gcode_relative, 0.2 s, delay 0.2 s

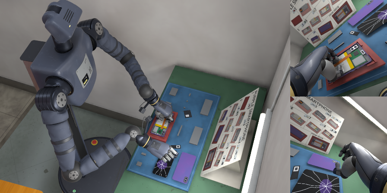R 568 -178 121, 44 4 -89, 87 -27 42, 11, tips 18 28 107, 18 66 108, 7 43 74, -10 40 66, -21 39 60. L 477 73 31, 0 0 -100, -99 11 0, 5, tips 18 -32 106, 18 -62 108, 7 -43 75, -10 -40 66, -21 -39 60. Camera 719 -955 1548, -20 60 -78, 96 26 -5

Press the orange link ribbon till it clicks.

T1 G91 G1 X0.0 Y0.0 Z0.0 A0.0 B0.0 C0.0 S11.6
T2 G91 G1 X0.5 Y-0.6 Z6.0 A0.0 B0.0 C0.0 S0.0
